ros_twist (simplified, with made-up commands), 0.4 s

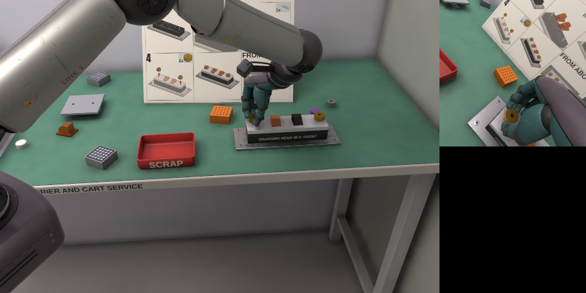R 620 -196 67, -8 10 -99, 62 78 2, 21, tips 15 28 124, 21 64 125, 4 64 125, -12 64 122, -27 67 110. Base. Camera -109 -539 572, 69 42 -59, 49 -87 -4

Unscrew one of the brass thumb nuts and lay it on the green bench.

twist: {linear: {x: -0.002, y: 0.001, z: 0.000}, angular: {x: 0.00, y: 0.00, z: 0.47}}
gripper: {position: 0.005}
thumb: {thumb_x: 0.001, thumb_y: 0.010, thumb_z: -0.001}
index: {index_x: 0.000, index_y: -0.009, index_z: 0.000}
middle: {middle_x: 0.000, middle_y: -0.004, middle_z: 0.000}
ring: {ring_x: 0.000, ring_y: -0.012, ring_z: 0.000}
little: {little_x: -0.001, little_y: -0.020, little_z: 0.000}
cmd_vel: {linear: {x: 0.000, y: 0.000}, angular: {z: 0.000}}
